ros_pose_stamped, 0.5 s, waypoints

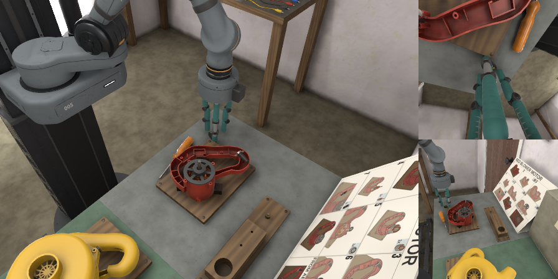R 436 240 25, 0 -2 -100, -40 -91 2, 39. Camera 825 -267 670, -43 53 -73, 77 64 2
pose: {position: {x: 0.4357, y: 0.2396, z: 0.0255}, orientation: {x: 0.979, y: -0.206, z: 0.000, w: 0.008}}
gripper: {position: 0.0390}

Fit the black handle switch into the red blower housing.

pose: {position: {x: 0.4387, y: 0.2415, z: 0.0196}, orientation: {x: 0.979, y: -0.205, z: -0.002, w: 0.003}}
gripper: {position: 0.0260}
